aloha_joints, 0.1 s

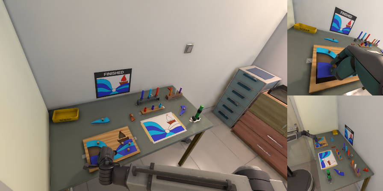R joints -68 74 62 -53 -59 112, 405 528 50, 25 30 -92, 95 -28 16, 6, tips 16 36 122, 24 57 122, 6 57 123, -8 29 69, -17 31 61. Torso joints 640. Base. Camera -16 466 851, 75 -22 -62, -18 -97 14
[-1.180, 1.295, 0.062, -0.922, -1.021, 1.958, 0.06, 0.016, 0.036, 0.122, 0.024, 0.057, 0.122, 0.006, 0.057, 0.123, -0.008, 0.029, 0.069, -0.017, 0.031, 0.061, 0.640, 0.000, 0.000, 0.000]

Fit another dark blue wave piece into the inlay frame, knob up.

[-1.180, 1.286, 0.064, -0.926, -1.016, 1.963, 0.00, 0.016, 0.040, 0.121, 0.023, 0.055, 0.121, 0.006, 0.055, 0.121, -0.008, 0.029, 0.067, -0.016, 0.031, 0.062, 0.640, 0.000, 0.000, 0.000]
